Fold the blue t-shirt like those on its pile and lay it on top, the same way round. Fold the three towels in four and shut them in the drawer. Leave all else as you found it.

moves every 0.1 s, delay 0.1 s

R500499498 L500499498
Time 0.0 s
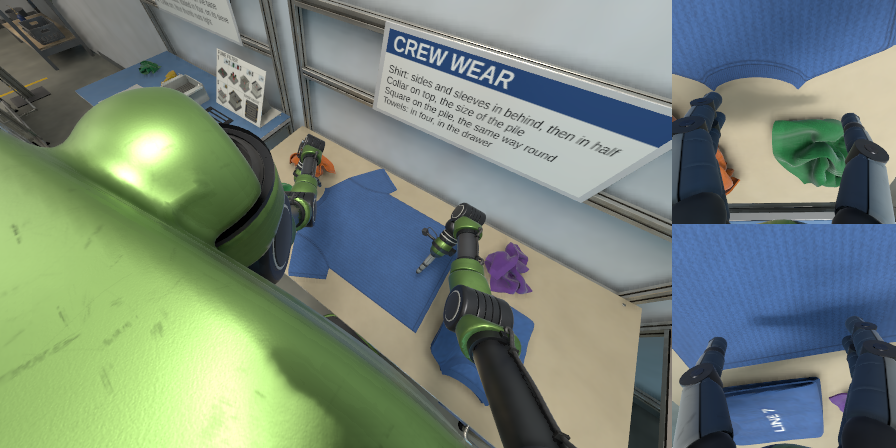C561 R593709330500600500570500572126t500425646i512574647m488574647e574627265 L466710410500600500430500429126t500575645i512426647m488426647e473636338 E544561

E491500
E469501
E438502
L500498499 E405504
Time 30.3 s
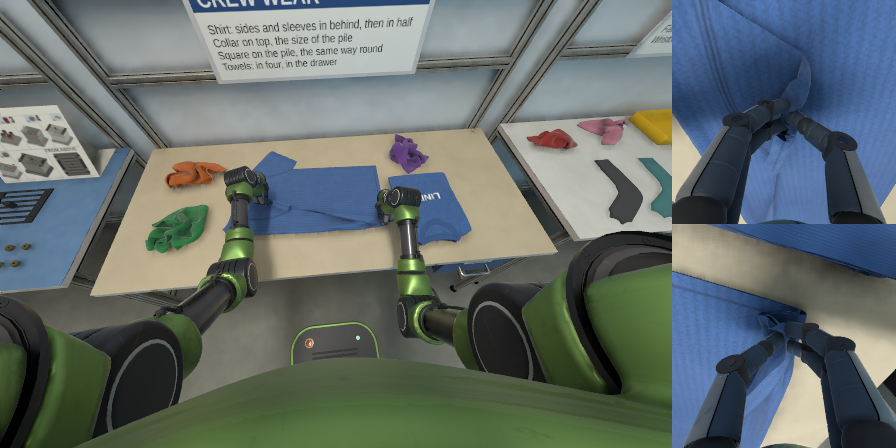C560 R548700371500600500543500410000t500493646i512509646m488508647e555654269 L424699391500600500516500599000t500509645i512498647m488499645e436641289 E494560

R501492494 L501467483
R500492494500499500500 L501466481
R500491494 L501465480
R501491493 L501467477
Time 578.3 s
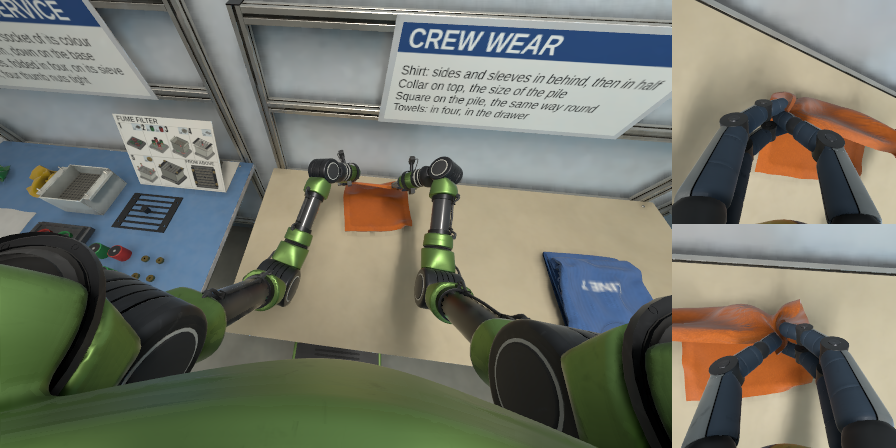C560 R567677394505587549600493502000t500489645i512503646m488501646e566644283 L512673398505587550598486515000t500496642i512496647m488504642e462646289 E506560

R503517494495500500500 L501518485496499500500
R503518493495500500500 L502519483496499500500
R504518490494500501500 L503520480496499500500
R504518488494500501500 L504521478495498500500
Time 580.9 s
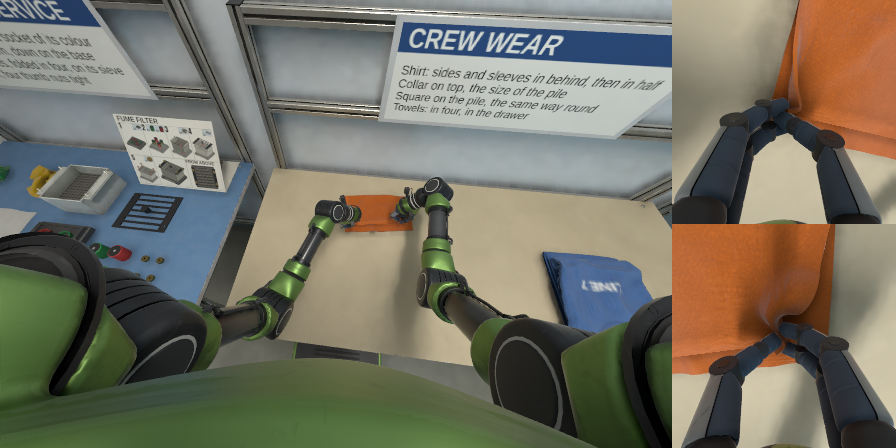C560 R570706374501599512600498503000t500489645i512503646m488501646e567644284 L514705368503597526597491524000t500496642i512496647m488504642e457653272 E506560

R500497489 L500498488
R500499488499500500500 L500499487
R500500488498500501500 L499500487
R500501489497500501500 L499501488
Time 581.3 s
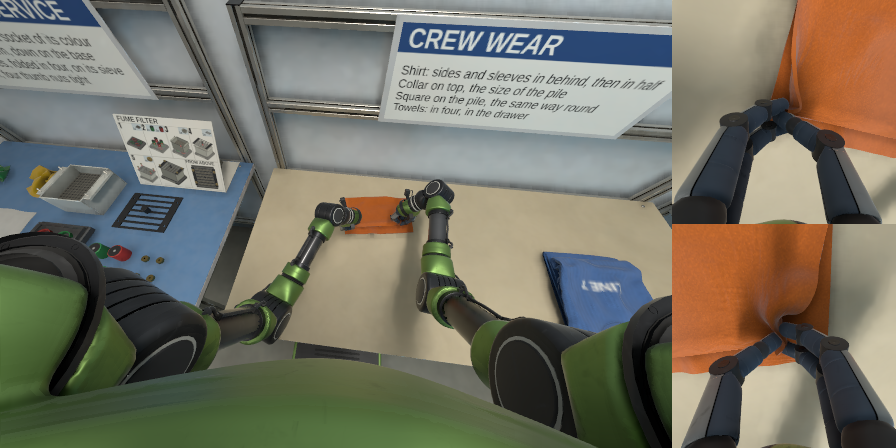C560 R570706371501599512600498503000t500489645i512503646m488501646e566646281 L514705365503597526597491524000t500496642i512496647m488504642e456653269 E506560

R500502491 L499501490
R500501493498500500500 L499502493
hold
hold
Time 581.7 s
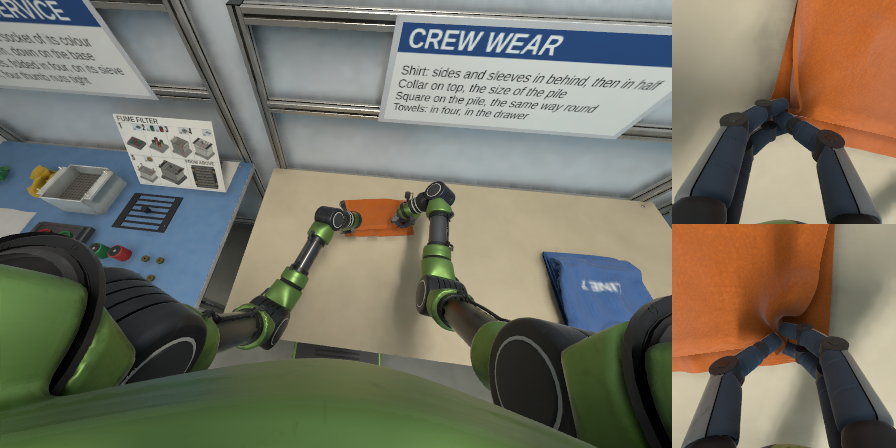C560 R570706368500600510600499503000t500489645i512503646m488501646e566647279 L514706361503597526597491524000t500496642i512496647m488504642e455654266 E506560

hold
hold
R500496501 L499495501
R500491503 L499491503
R499487505 L499486505
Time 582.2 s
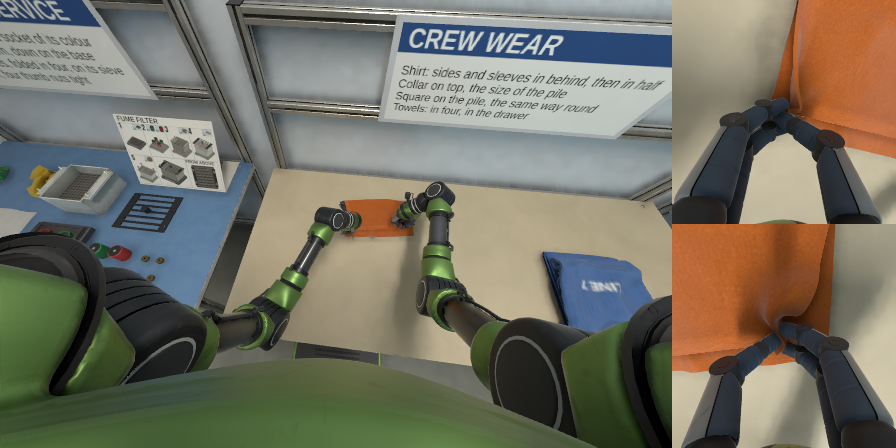C560 R570706368501600509600499503000t500489645i512503646m488501646e566647279 L514706361503597526597491524000t500496642i512496647m488504642e455654266 E506560

R499485506 L499484506
R499483506 L499482506
R500481505 L499480506
R500477504 L499476505
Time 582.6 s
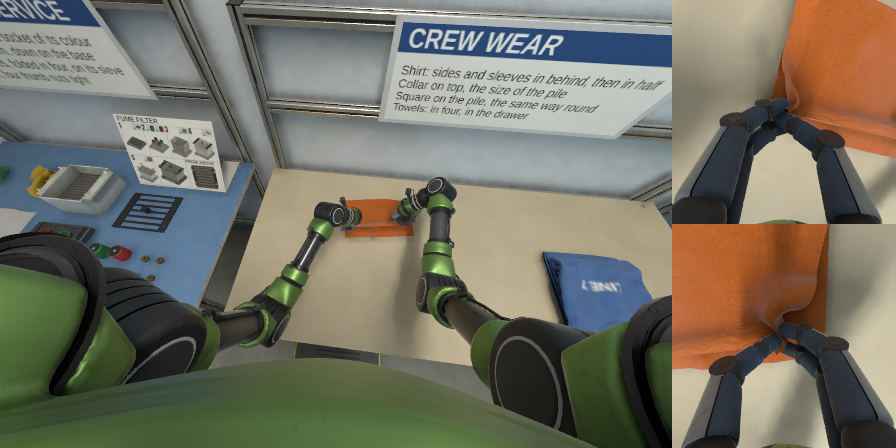C560 R570702370501600509600499503000t500489645i512503646m488501646e567646281 L514701363503597526597491524000t500496642i512496647m488504642e456654268 E506560

R500474504 L499472505
R500473503 L500471504
R500474502 L500472503
R500482499 L499481500
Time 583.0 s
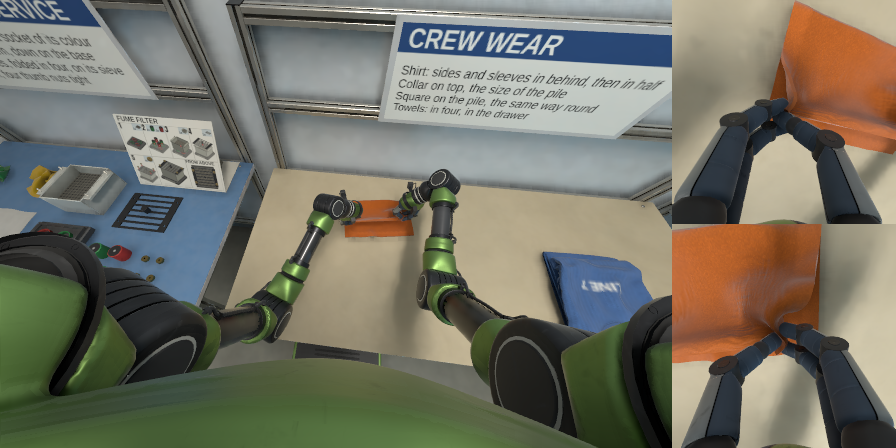C560 R570694371501600509600499503000t500489645i512503646m488501646e567645283 L514693365503597526597490524000t500496642i512496647m488504642e457653270 E506560

R500492496 L499492496
R499504489 L499505489
R500512485 L500513484
R500516483 L500518482
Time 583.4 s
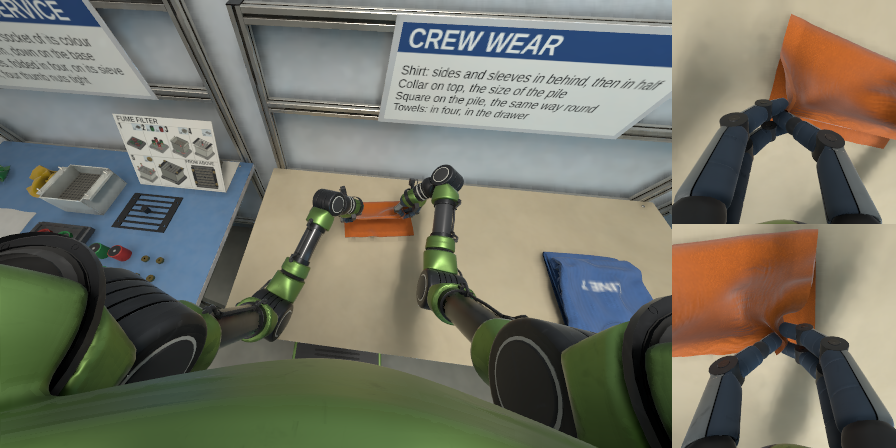C560 R570691370501600509600499503000t500489645i512503646m488501646e567645282 L514689365503597526597491524000t500496642i512496647m488504642e457653270 E506560

R500518484 L499520483
R500518486 L499521485
R500519487 L499521486
R500518489 L500520488
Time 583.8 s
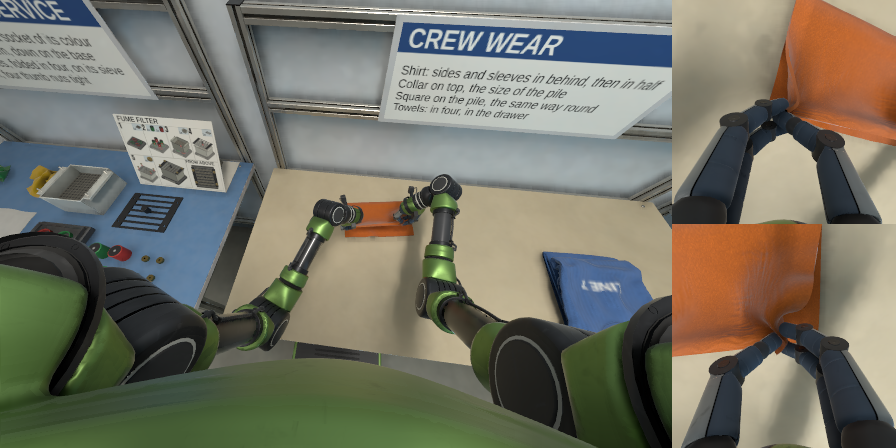C560 R570696366501600509600499503000t500489645i512503646m488501646e566647278 L514695359503597526597491524000t500496642i512496647m488504642e455654265 E506560

R500518489 L499519489
R500516490 L499517490
R500514492 L499514492
R500512493 L499512493
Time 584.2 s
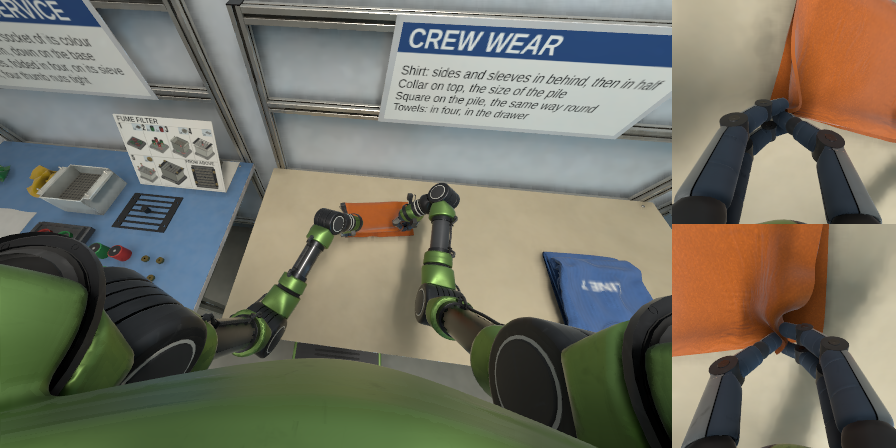C560 R570703362501600509600499503000t500489645i512503646m488501646e566649274 L515702356503597526597491524000t500496642i512496647m488504642e453655262 E506560

R500509495 L499509495
R500506497 L499506497
hold
hold
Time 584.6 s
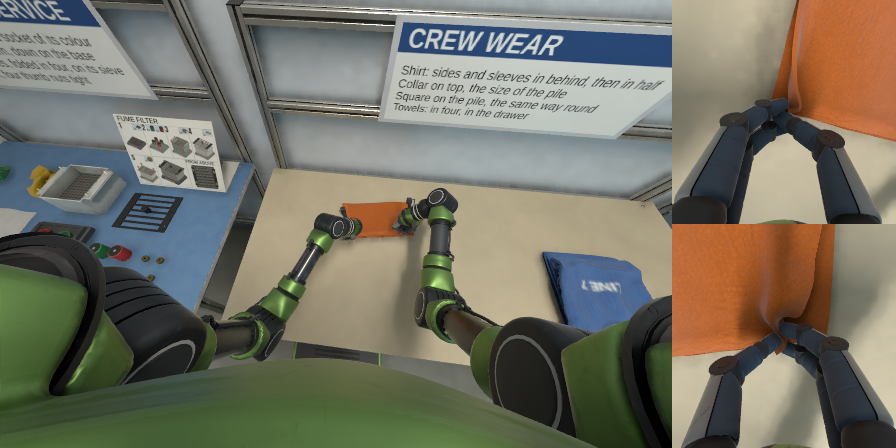C560 R570706361501600509600499503000t500489645i512503646m488501646e565649273 L514705354503597526597491524000t500496642i512496647m488504642e453655261 E506560

hold
R500499498t500532479i500476485m500475484 L499500498t500475481
R500499497t500521487i500487491m500487491 L498499497t500487490i500516490m500505496
R500499496t500498498i500510499m500511499 L497499496t500512500i500494498m500485502
R500500496t500480501i500526501m500524501 Lt500529503i500478500m500473504
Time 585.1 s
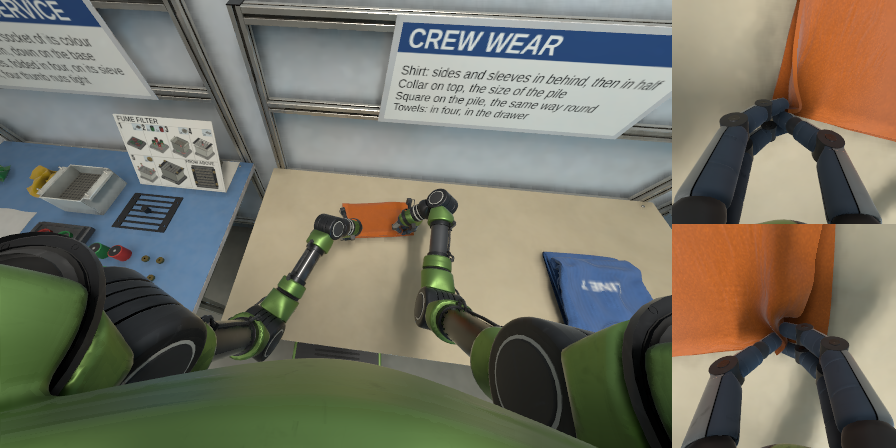C560 R570706360501600509600499503000t500489645i512504646m488502646e565650272 L514706354503597526597491524000t500496642i512497647m488503643e452655260 E506560

Rt500476502i500528501m500529501 L497499497t500530504i500474501m500476504
R500499497t500478502i500522501m500525501 L498497499t500536506i500475501m500474506
R500499497t500491500i500510500m500512500 L498498497t500515502i500489500m500486502
R500499496t500498500i500502500m500504500 L498498497t500504500i500498500
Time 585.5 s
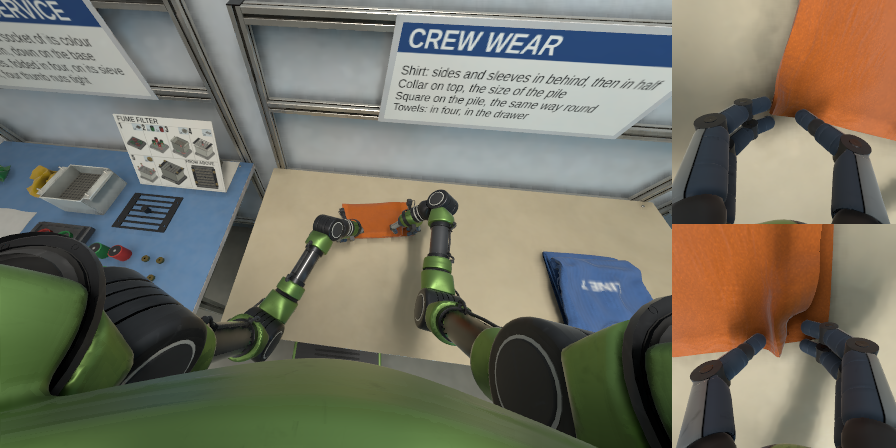C560 R570707360501600509600499503043t500468645i512530647m488528647e565650272 L514705353503597526597491524031t500526645i512474646m488480646e452655260 E506560

R500499496t500501500 L498498496t500497500
R500499496 L498499496i500502500
R500499497t500501500 L498499497
R500499497 L498499497i500501500
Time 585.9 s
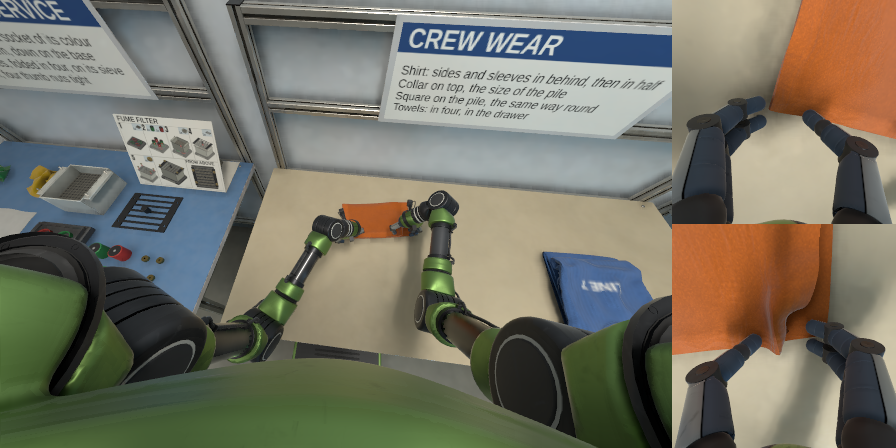C560 R570706359501600509600499503048t500466645i512532646m488532647e565650271 L513705352503597526597491524039t500529645i512472646m488473647e451655259 E506560

L498499498
R500499498 L498498498
R500497498 L498494498
R500495498 L499488498
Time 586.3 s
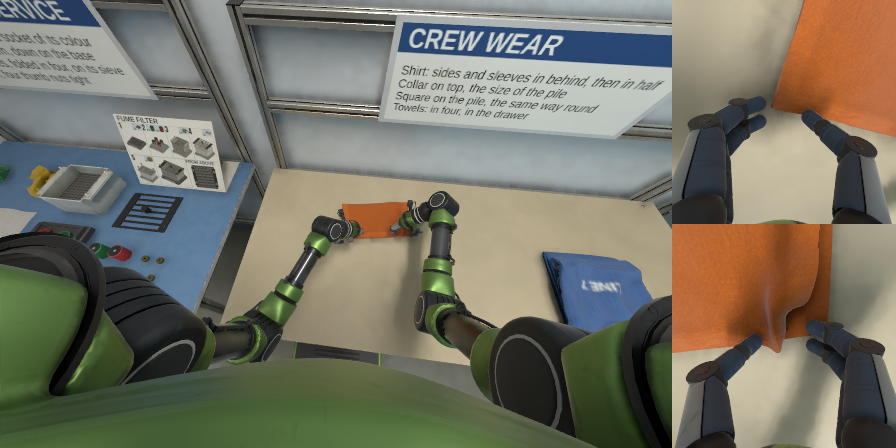C560 R571706358501600509600499503048t500467645i512532646m488532647e565650270 L513705352503597526597491524039t500529646i512473646m488473647e451655258 E506560

R500491499 L498478498
R500487499 L496469498
R500482499 L489460497503500501500
R499478499 L479456497505501502500
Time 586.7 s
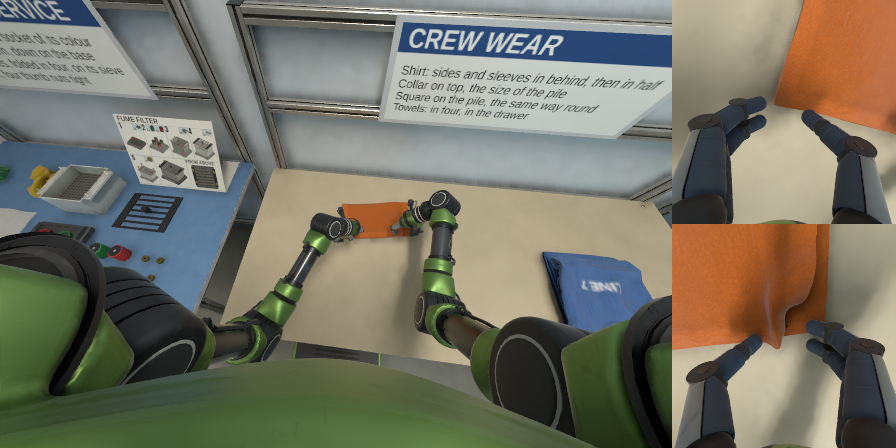C560 R571705358501600509600499503048t500467645i512532646m488532647e565650270 L512701351503597526597491524039t500529646i512473646m488473647e451655258 E506560

R498476500 L465458497508502502500
R497475502499500500500 L452463498509503502500
R492478506 L445467499509503502500
R488481510498500500500 L442469500509503503500
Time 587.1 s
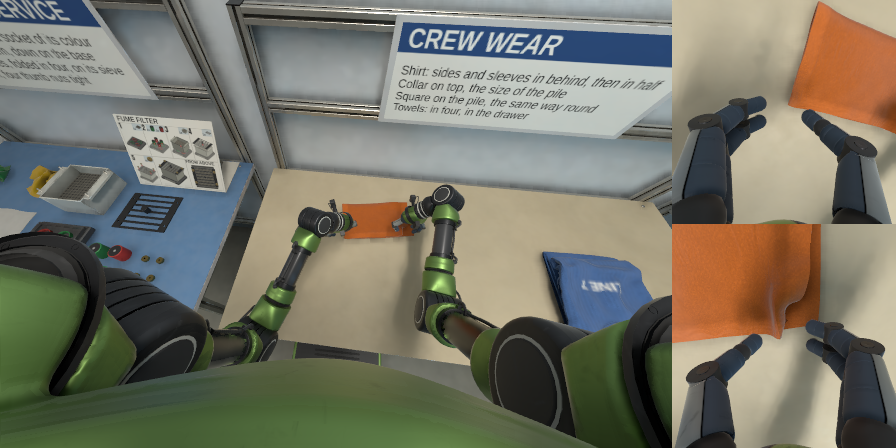C560 R570697358501600509600499503048t500467645i512532646m488532647e565650271 L502685351502594533597491521039t500529646i512473646m488473647e448656253 E506560

R484486513 L442469500509502503500
R482489515498500500500 L443468500508502503500
R480492515 L443468500508501502500
R479494515499500500500 L443467500507501502500
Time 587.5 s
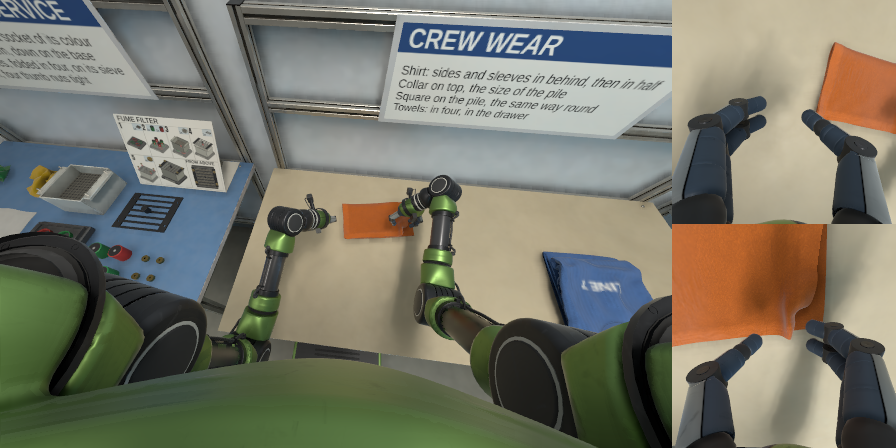C560 R566692362501600507600499503048t500467645i512532646m488532647e565648275 L483675352501591542598491517039t500529646i512473646m488473647e446656246 E506560

R479496514499501500500 L443467499507501503500
R478498514 L443467500507501503500
R478500513499501501500 L443468500508501503500
R477501512 L442469500507502502500
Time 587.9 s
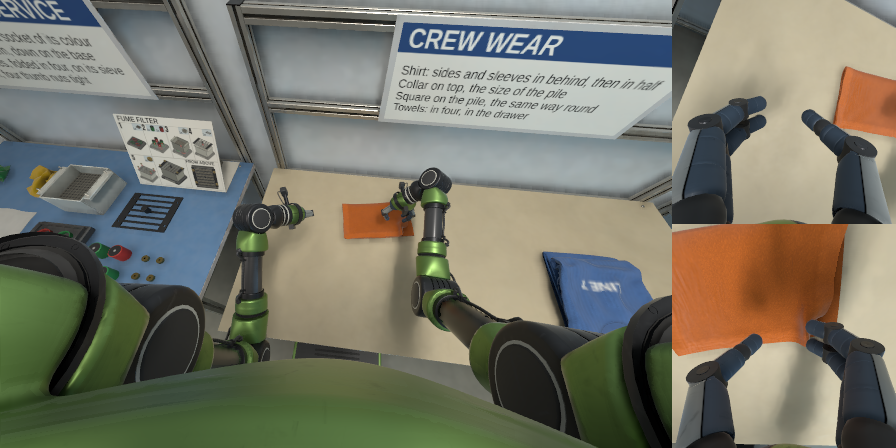C560 R559690367501600505600499503048t500467645i512532646m488532647e563647280 L465664352500587550598492515039t500529646i512473646m488473647e447655244 E506560

R478502511 L443470500507502502500
R478503511500501500500 L446472500507501502500
R481504509 L452476500506501503500
R484504507 L459480500505501502500
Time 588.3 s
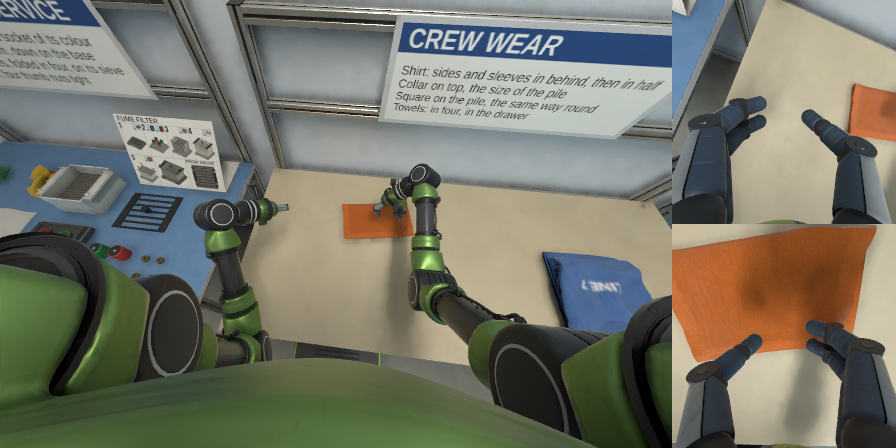C560 R552691371500600504600500502048t500467645i512532646m488532647e561645284 L446654353499582557599492512039t500529646i512473646m488473647e448656248 E506560

R488503504500500500500 L469485499504500502500
R492502502 L478489499
R495501501 L488493499
hold
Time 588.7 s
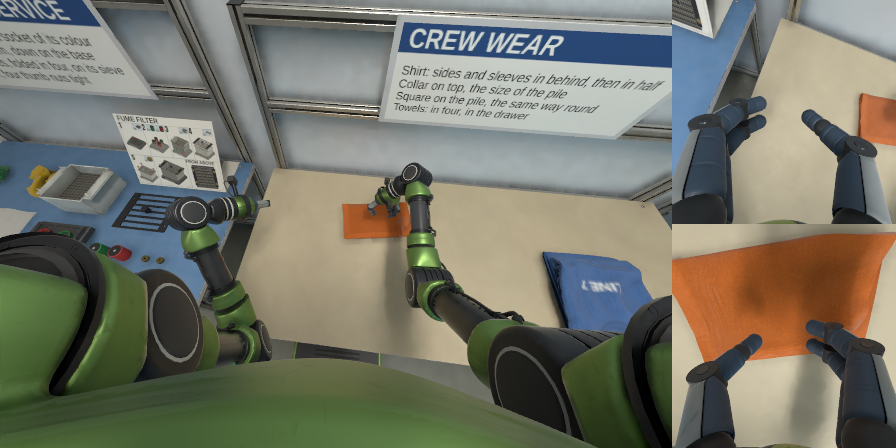C560 R547693373501600504600499502048t500467645i512532646m488532647e560644285 L434649353498579561599493511039t500529646i512473646m488473647e447656252 E506560

hold
hold
L500499499
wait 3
R501500498
hold
hold
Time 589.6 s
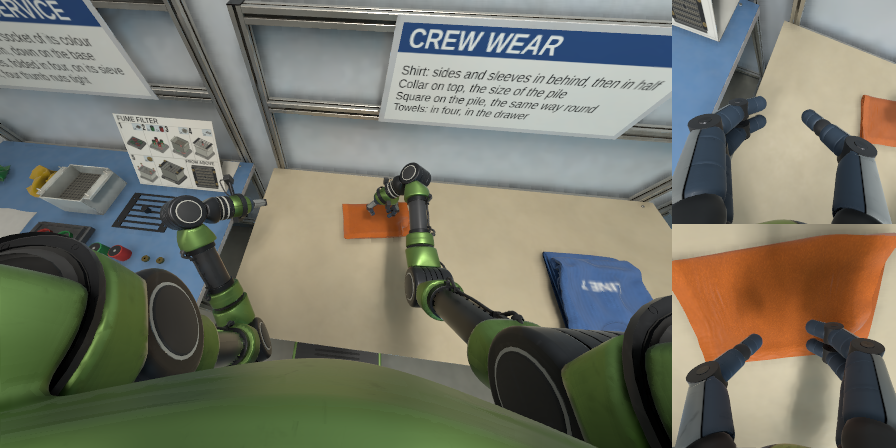C560 R547693374500600504600499502048t500467645i512532646m488532647e560644286 L433648353498579561599494512039t500529646i512473646m488473647e446656253 E506560

hold
R500501500
R500503501499500500500
R499506503
R498509505498500500500
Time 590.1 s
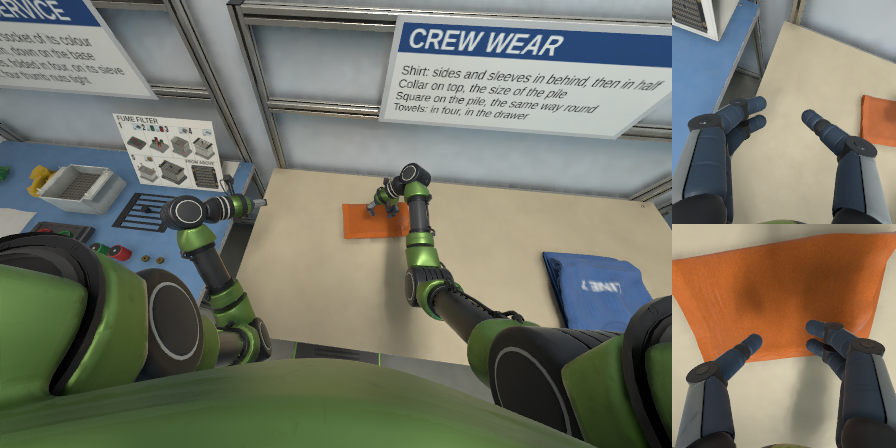C560 R547694374500600503600499502048t500467645i512532646m488532647e560644286 L433648353498579561599494512039t500529646i512473646m488473647e446656254 E506560

R498514505
R498517506498499501500
R498519505
R498520504
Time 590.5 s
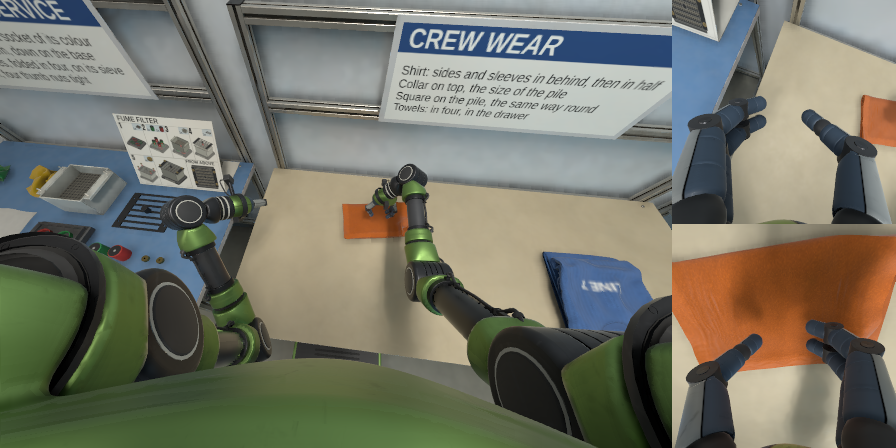C560 R546699376500600501600500502048t500467645i512532646m488532647e560642289 L433648353498579561599494512039t500529646i512473646m488473647e446656253 E506560

R499518502
R500516501500500500500
R500512500
R500508499
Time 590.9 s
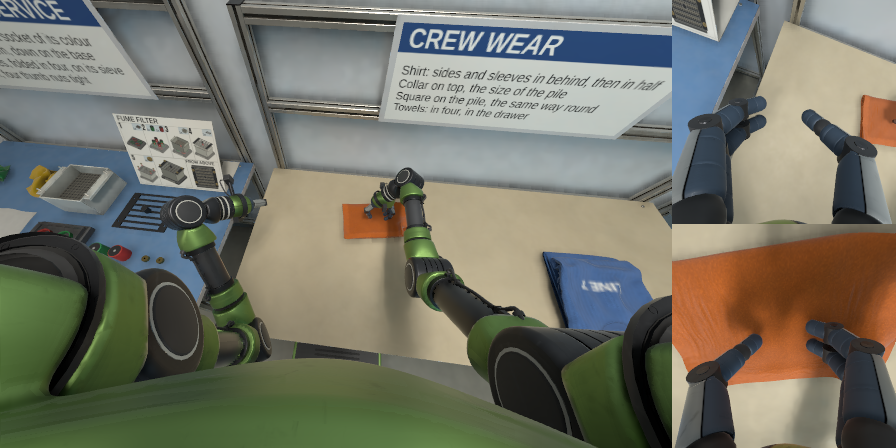C560 R546705377500600500600500503048t500467645i512532646m488532647e560641291 L433648353498579561599494512039t500529646i512473646m488473647e446656253 E506560

R500504499
hold
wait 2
R500500499
R500502499
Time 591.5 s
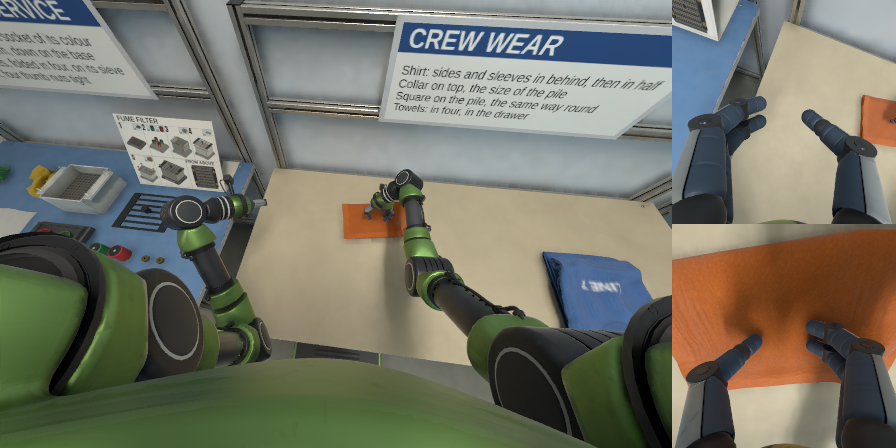C560 R546706377500600500600500502048t500467645i512532646m488532647e560640291 L433648353498579561599494512039t500529646i512473646m488473647e446656253 E506560

R500503499
R500503499
R500503499
hold
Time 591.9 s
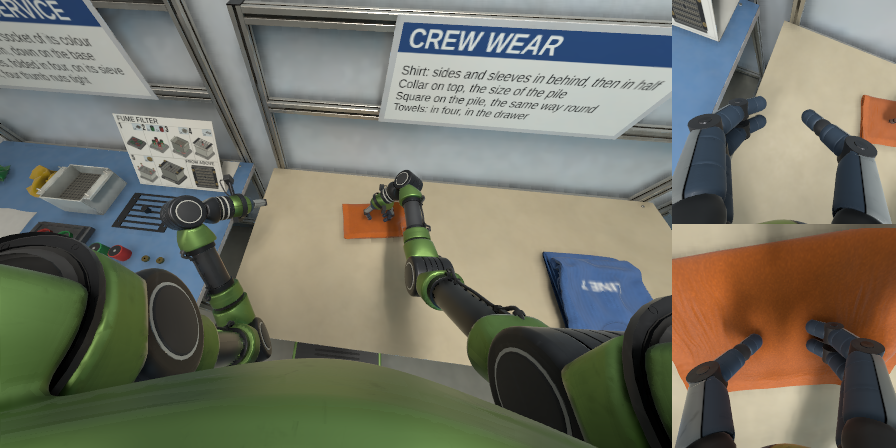C560 R546707377500600501600500502048t500467645i512532646m488532647e560640291 L433648353498579561599494512039t500529646i512473646m488473647e446656253 E506560

Rm500499500
hold
hold
R501502499
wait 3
Rt500505500i500495500m500495500
R500502499
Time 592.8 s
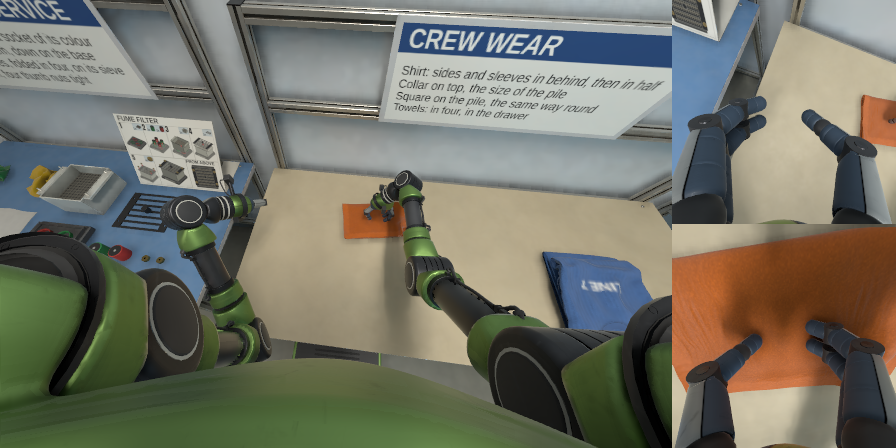C560 R546708377500600501600500502047t500467645i512531646m488532646e560640292 L433648353498579561599494512039t500529646i512473646m488473647e446656254 E506560

Rt500505500m500495500
Rt500505500i500495500m500495500
Rt500505500m500495500
Rt500505500i500496500m500495500
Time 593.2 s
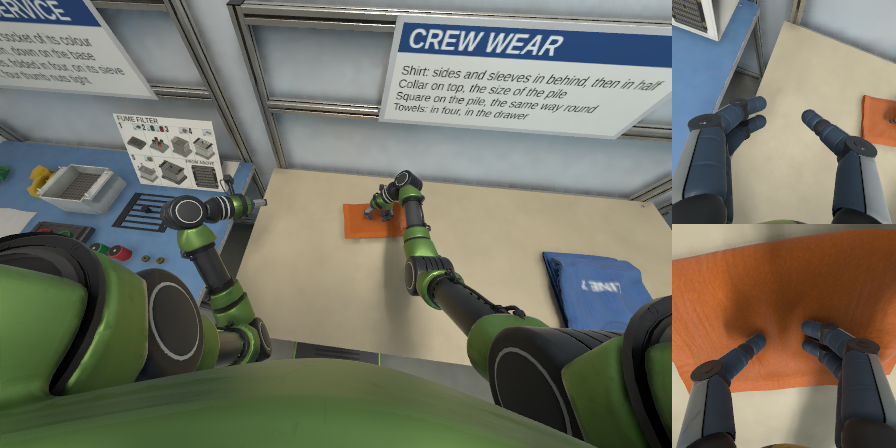C560 R546708377500600501600500502039t500471645i512527646m488528646e560640292 L433648353498579561599494512039t500529646i512473646m488473647e446656254 E506560

Rt500505500i500496500m500495500
Rt500505500i500496500m500495500
Rt500505500i500496500m500495500
Rt500505500i500496500m500495500
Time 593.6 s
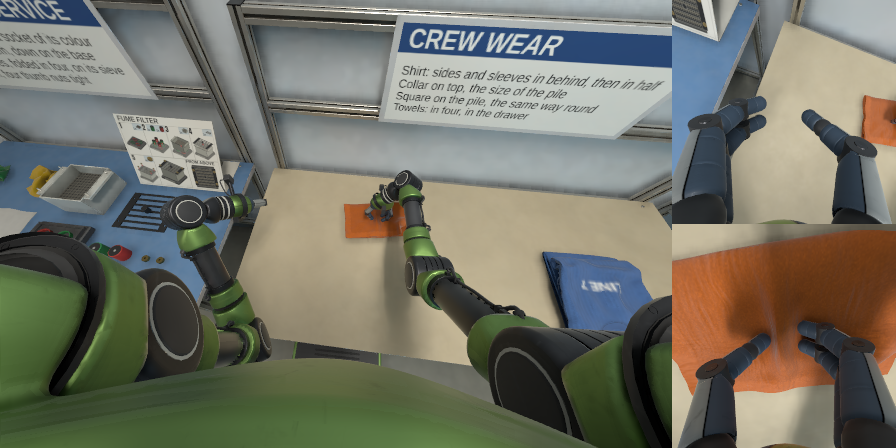C560 R546708378500600501600500503028t500477646i512523646m488522646e560640292 L433648353498579561599494512039t500529646i512473646m488473647e446656254 E506560

Rt500505500i500496500m500495500
Rt500505500i500496501m500495500
Rt500505500i500496501m500495500
Rt500506500i500496500m500495500
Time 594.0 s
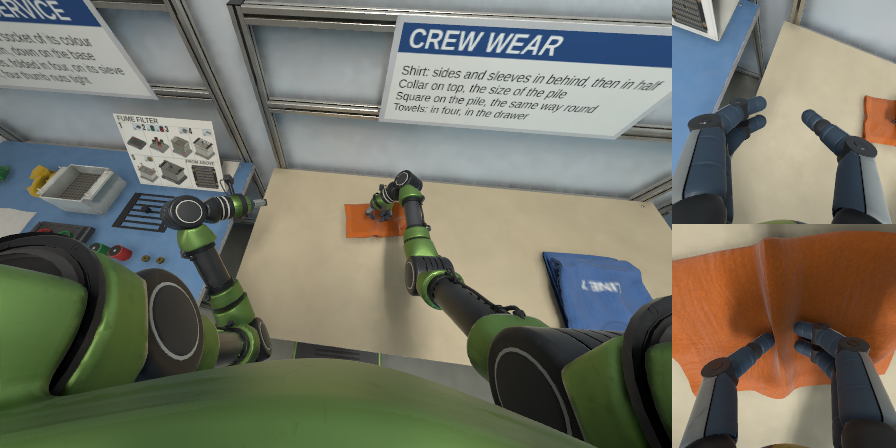C560 R546708378500600501600500503020t500481646i512518647m488518647e560640292 L433648353498579561599494512039t500529646i512473646m488473647e446656254 E506560

Rt500506500i500495500m500495500
Rt500506500i500495500m500495500
Rt500502500i500495500m500494500
Rt500501499i500494499m500494499
Ri500493499m500493499
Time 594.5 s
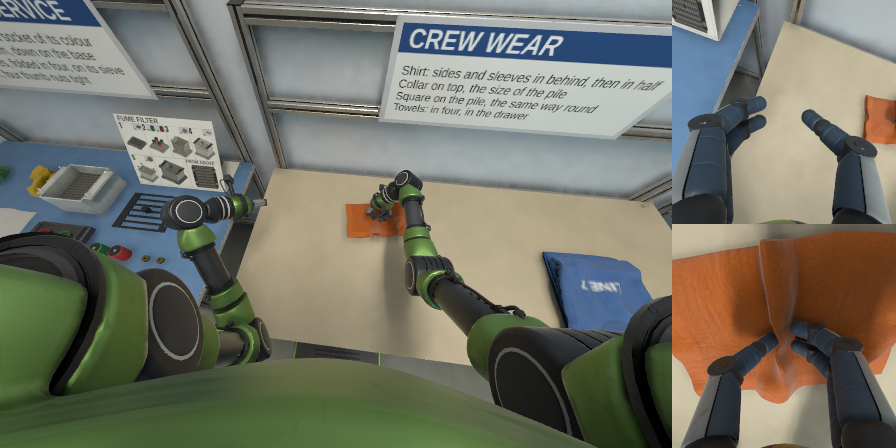C560 R546708378500600501600500503012t500485646i512514647m488513647e560640292 L433648353498579561599494512039t500529646i512473646m488473647e446656254 E506560

Ri500493499m500493499
hold
Rt500507498i500494498m500494498
R500502498t500521491i500484493m500484493
Rt500532482i500475487m500475487
Rt500533479i500472485m500473485
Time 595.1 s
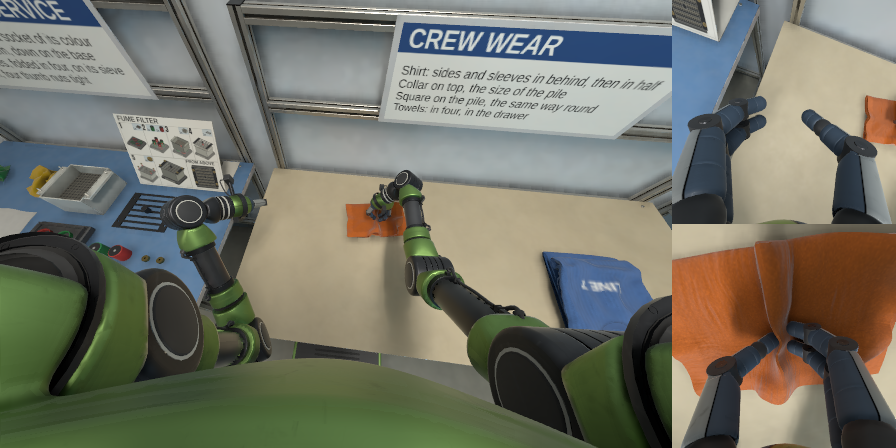C560 R546708378500600501600500503004t500488645i512511647m488509647e560640292 L433648353498579561599494512039t500529646i512473646m488473647e446656254 E506560

Ri500473485
Rt500529481
hold
R500502498
hold
hold
hold
R500503498
hold
R500502498
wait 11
R500501498 L500498499
R500497498e500495501 L500494499e499495501
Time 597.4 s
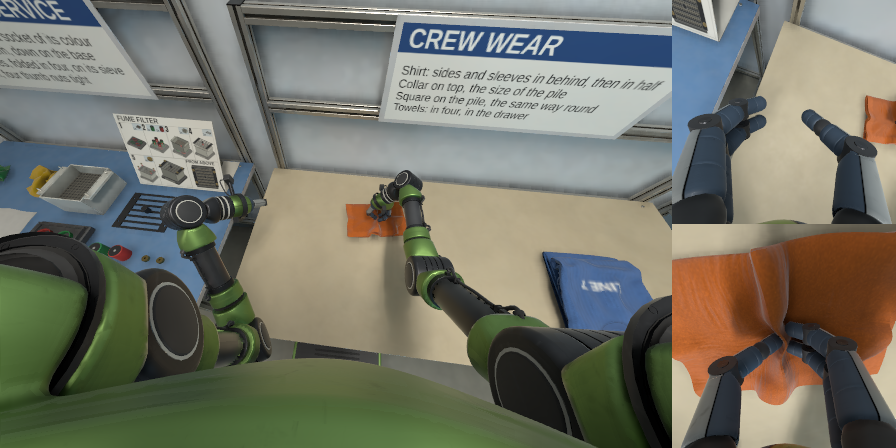C560 R546708378500600501600500503001t500490643i512510646m488508646e560640292 L433648353498579561599494512039t500529646i512473646m488473647e446656254 E506560

R500490498e500488501 L500487499e500489501
R500482498t500528482e500480502 L501480499e500480501
R500474498e500475501 L501473499e499475502
R500467498500500500500e500472501 L500467498e498473504
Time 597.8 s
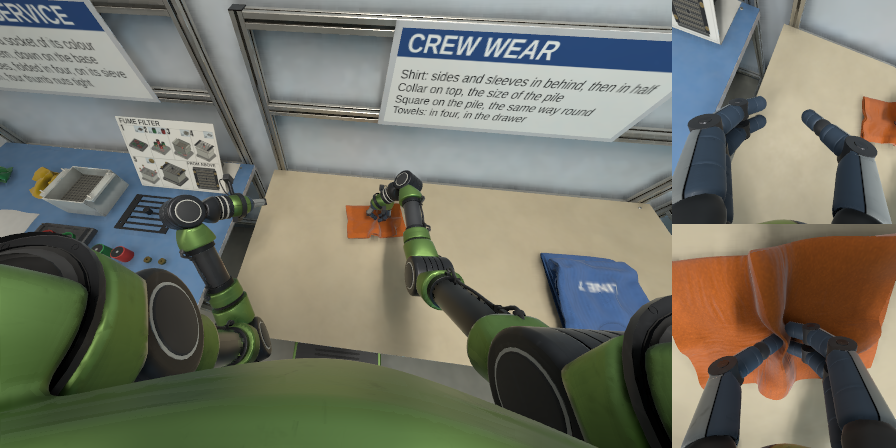C560 R546708377500600500600500503001t500491643i512509646m488508646e560641291 L433647353498579561599494512039t500529646i512473646m488473647e446657254 E506560

R500466498e500472501 L500466498e498472505
R500468499e500471502 L500468499e499472503
R500471499e500471502 L500471499e499472501
R500471499e500471502 L500472499e500472501
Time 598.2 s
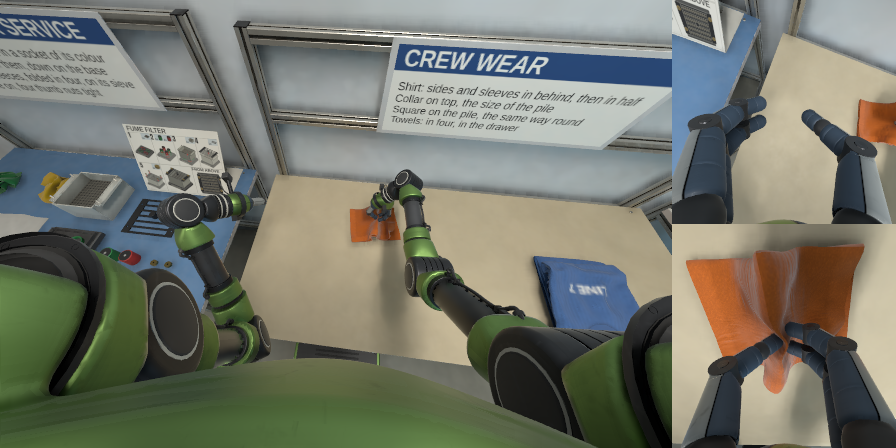C560 R546707377500600500600500503001t500491643i512509646m488508646e560642291 L433646353498579561599494512039t500529646i512473646m488473647e445657255 E506560

R500471499e500471502 L500472499e500472500
R500471499e500471502 L501472499e500472500
R500472499e500471502 L501472499e500472500
R500473499e500471502 L501473499e500472500
